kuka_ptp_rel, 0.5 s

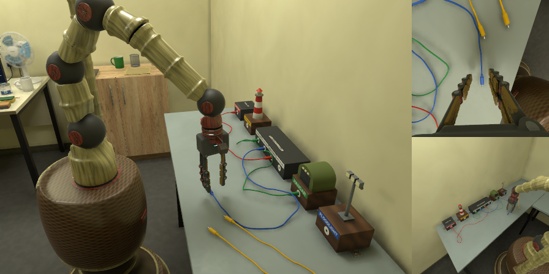R joints 9 -7 37 101 0 46 -131, 494 -75 864, 3 -1 -100, -85 -52 -3, 44. Torso joints 60. Base. Camera 585 -881 1452, -13 88 -46, 99 14 -1

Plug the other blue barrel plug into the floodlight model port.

PTP_REL {A1 0.08, A2 0.82, A3 0.95, A4 0.32, A5 0.24, A6 -1.32, A7 -0.87}
